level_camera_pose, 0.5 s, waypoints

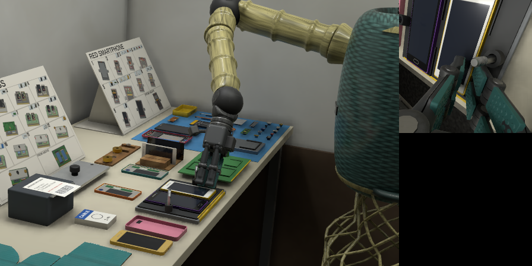R 63 651 1671, -20 82 -54, 28 57 77, 14. Base. Camera 1494, 2 30 95, 100 -7 0
R516663668480582446528557577014 B500500500

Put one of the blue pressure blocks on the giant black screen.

R515642671480582447528557577060
